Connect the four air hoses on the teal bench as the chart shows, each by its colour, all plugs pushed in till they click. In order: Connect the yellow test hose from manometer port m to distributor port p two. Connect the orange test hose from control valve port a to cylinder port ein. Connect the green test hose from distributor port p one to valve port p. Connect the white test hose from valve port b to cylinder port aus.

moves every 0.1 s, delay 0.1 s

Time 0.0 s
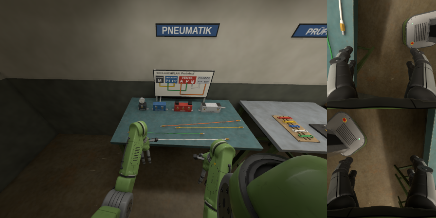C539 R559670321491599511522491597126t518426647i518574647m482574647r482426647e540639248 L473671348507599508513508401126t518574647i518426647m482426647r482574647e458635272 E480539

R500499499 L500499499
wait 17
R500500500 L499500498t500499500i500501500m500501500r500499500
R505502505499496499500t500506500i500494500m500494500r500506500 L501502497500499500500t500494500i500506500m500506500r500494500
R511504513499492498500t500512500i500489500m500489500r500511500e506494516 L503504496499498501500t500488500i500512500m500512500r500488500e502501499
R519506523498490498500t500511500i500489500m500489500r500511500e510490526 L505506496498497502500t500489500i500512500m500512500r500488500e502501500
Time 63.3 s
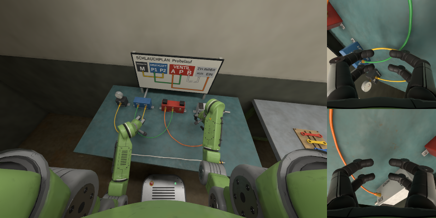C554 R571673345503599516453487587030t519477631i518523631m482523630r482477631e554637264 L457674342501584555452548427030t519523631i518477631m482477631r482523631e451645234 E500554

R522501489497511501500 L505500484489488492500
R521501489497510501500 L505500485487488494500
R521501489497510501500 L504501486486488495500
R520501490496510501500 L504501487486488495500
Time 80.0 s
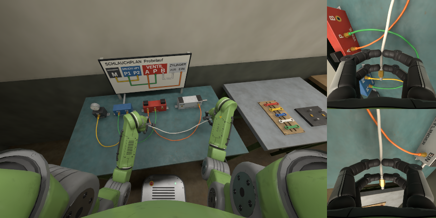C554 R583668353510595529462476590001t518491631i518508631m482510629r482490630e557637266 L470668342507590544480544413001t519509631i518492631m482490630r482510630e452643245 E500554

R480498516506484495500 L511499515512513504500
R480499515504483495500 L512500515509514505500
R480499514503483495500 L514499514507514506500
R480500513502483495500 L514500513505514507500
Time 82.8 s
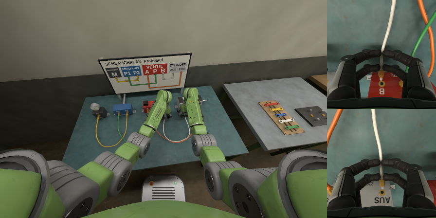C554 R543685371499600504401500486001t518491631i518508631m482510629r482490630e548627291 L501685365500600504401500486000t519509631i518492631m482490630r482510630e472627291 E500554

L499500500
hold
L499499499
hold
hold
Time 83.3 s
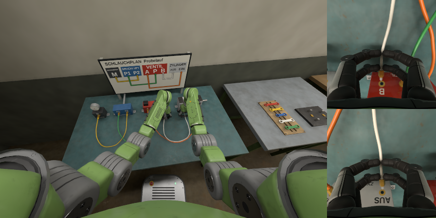C554 R543685371499600504401500486001t518491631i518508631m482510629r482490630e548627291 L501685365500600504401500486000t519509631i518492631m482490630r482510630e472627291 E500554

R499498502499501499500 L498498502
R498498505499502499500 L497498505499500500500
R498497506499503500500 L497498506498500500500
R498498505499503500500 L498497506
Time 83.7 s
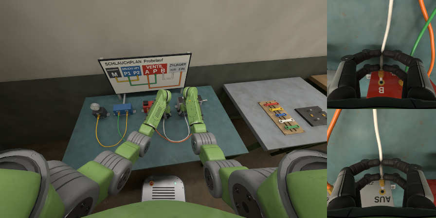C554 R542685373500600503401500488001t518491631i518508631m482510629r482490630e547625294 L501685367500600503401500486001t519509631i518492631m482490630r482510630e472625294 E500554

R499498504 L498498504
R499499502 L498498502500500500500
R499498503 L499499502
R499498504 L499499503
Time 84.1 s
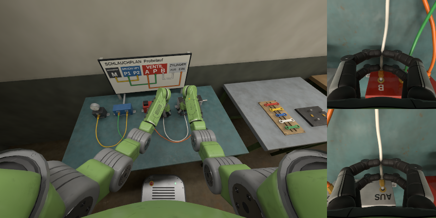C554 R542684375500600502401500490001t518491631i518508631m482510629r482490630e547624296 L500685369500600502401500486001t519509631i518492631m482490630r482510630e472624295 E500554

R499499505 L499499505
R499499504 L499499505
R499499503
hold
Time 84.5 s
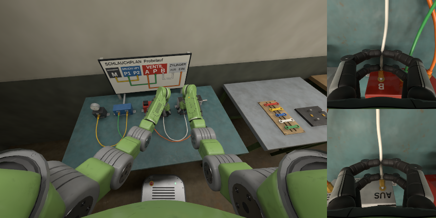C554 R541685377500600502401500490001t518491631i518508631m482510629r482490630e547622299 L500685371500600501401500486001t519509631i518492631m482490630r482510630e472622298 E500554

R499498502
hold
hold
R499497506t500511492i500483489m500487492r500514491 L498498506t500489493i500517489m500514492r500486492
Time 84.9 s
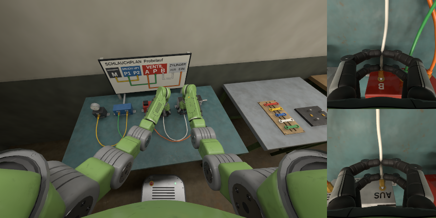C554 R541685377500600502401500490001t518491631i518508631m482510629r482490630e547622299 L500685371500600502401500486001t519509631i518492631m482490630r482510630e472622298 E500554

R498496510t500517488i500475481m500478485r500523484 L497497510t500483488i500525481m500523484r500477484
R498496513t500520483i500471474m500474479r500527478 L497496513t500480483i500529474m500527478r500473478
R498496514t500520484m500473479 L497496514t500480483i500529474r500473478
R498494517t500520484i500470475 L497495517m500528478r500473478
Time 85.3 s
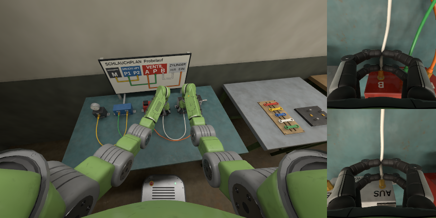C554 R541685380500600501401500490000t518492630i518507630m482510629r482491629e546620304 L499685374500600501401500486000t519508631i518493631m482491629r482509629e473620302 E500554

R498494519r500527478 L497494519t499480484i500529475
R498495519 L497496518
Rm500473478r500528478
R498495515 L497496515
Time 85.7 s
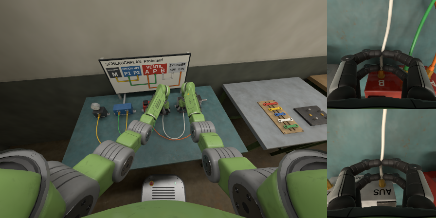C554 R540685383500600501400500490000t518492630i518507630m482509629r482490629e546618307 L499685377500600500401500486000t518508630i518493630m482491630r482510630e473618306 E500554

R498496514
R499496509 L498497509
R500497503 L498498503
R500498500 L499498500
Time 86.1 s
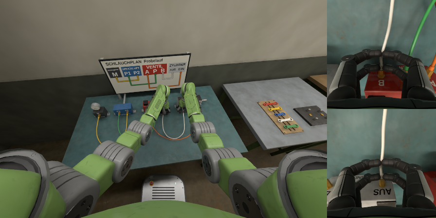C554 R541685382500600502401500490000t518492630i518507630m482509630r482490630e546619306 L499685376500600501401500486000t518508630i518493630m482491630r482510630e472618305 E500554

R500498498 L499499499
L499498499
hold
hold
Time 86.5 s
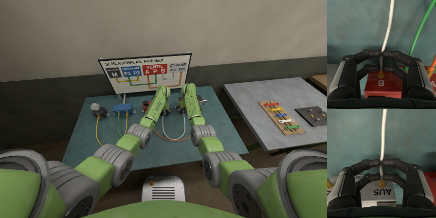C554 R541685379500600502401500490000t518492630i518507630m482509630r482491630e547621301 L500685373500600502401500486000t518508630i518493630m482491630r482509630e473621300 E500554

Rt500517486i500473478m500476481r500525481 L499499499t501483487i500526479m500525481r500476481
R499499499t500505494i500488490m500489492r500511492 Lt501495494i500511490m500511491r500489491
Rt500490500i500508498m500507499r500493499 L499499499t500509499i500492498m500493499r500507499
Rt500485502i500516500m500513501r500487501 Lt500515502i500484501m500487501r500513501
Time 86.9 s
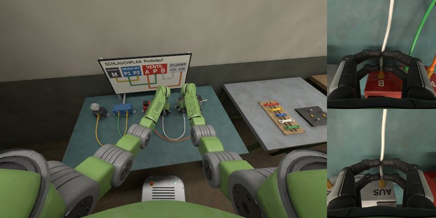C554 R541684379500600502401500490000t518491630i518507630m482510629r482490629e546621300 L500685373500600502401500486000t518509630i518493630m482490629r482510629e473621299 E500554

Rt500485502i500518501m500515501r500485501 Lt500516503i500482502m500485502r500515502
Rt500491501i500512502m500511502r500489502 Lt500509501i500487502m500489502r500511502
Rt500498499i500504501m500504501r500496501 Lt500502499i500495500m500496500r500504500
R500498499 L500498498
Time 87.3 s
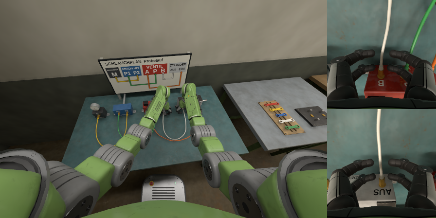C554 R541684379500600502401500490031t518476631i518523630m482523630r482477630e546621300 L500685373500600502401500486031t518524632i518477631m482477631r482523630e473621299 E500554

R500493498m500499500r500501500 L500492497i500501500m500501500r500499500
R500486496 L500486496
R501479492 L499480492502500499500
R503475488501499499500 L498476487505500498500
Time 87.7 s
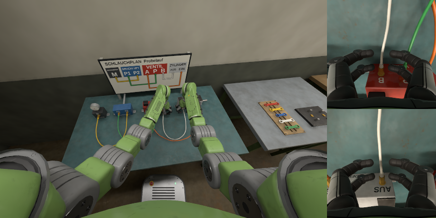C554 R541680378500600502401500490030t518477630i518523631m482523631r482477631e547621298 L500681372500600502401500486030t518523630i518477631m482477630r482523630e472622297 E500554

R506478483503499499500 L497478481510500496500
R507482479504499500500 L496483477514500494500
R508484478504499500500 L495485475515500493500
R508485479504499500500 L495486476515500493500
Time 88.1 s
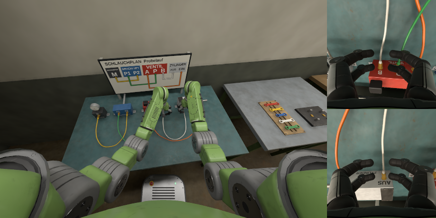C554 R544672371500600508401501488030t518477630i518523631m482523631r482477631e548625289 L499672365507598519401510487030t518523630i518477631m482477631r482523630e466632280 E500554

R508486480504499500500 L495487477516500493500
R509486480504500499500 L496487477516500493500
R508486480504500499500 L496486477515500493500
R508486480503499499500 L496487477515500493500
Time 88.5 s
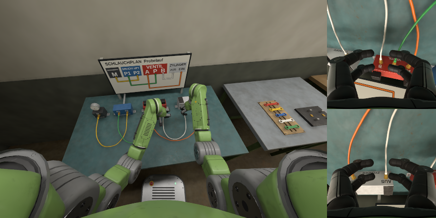C554 R548666364500599514401502488030t518477630i518523631m482523631r482477631e549627282 L498666357516591539403521490030t518523630i518477631m482477631r482523630e461639266 E500554

R508487482503499500500 L496488479514500494500
R507489484503499500500 L497489482512500495500
R505491487502499500500 L498492486510500496500
R503494491501500500500 L498495490507500497500
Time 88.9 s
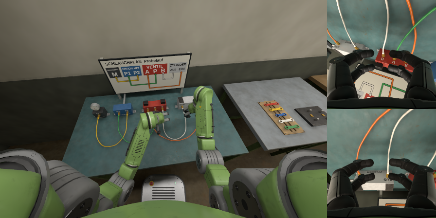C554 R552660356501598520401503486030t518477630i518523631m482523631r482477631e551629273 L496660348524578558405532496030t518523630i518477631m482477631r482523630e452643246 E500554

R502497496 L499497494504500498500
L500499498
R500499499
hold
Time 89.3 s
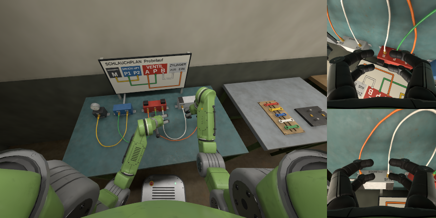C554 R552659355500598520401503486030t518477630i518523631m482523631r482477631e551629272 L496659346526574562406534498030t518523630i518477631m482477631r482523630e451643243 E500554

hold
hold
L500499498
L500499498
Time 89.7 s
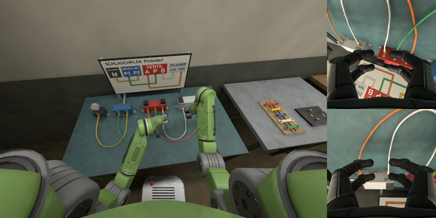C554 R552659354501598520401503487030t518477630i518523631m482523631r482477631e551629271 L496659346526574562406534498030t518523630i518477631m482477631r482523630e451643243 E500554

hold
hold
hold
hold
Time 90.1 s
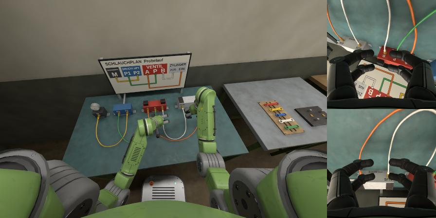C554 R552659354501598520401503487030t518477630i518523631m482523631r482477631e551629271 L496659346526574562406534498030t518523630i518477631m482477631r482523630e451643242 E500554

hold
hold
hold
hold
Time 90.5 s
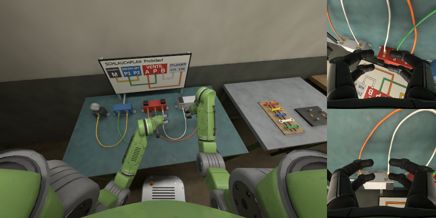C554 R552659354501598520401503487030t518477630i518523631m482523631r482477631e551629272 L496659346526574562406534498030t518523630i518477631m482477631r482523630e451643243 E500554

done
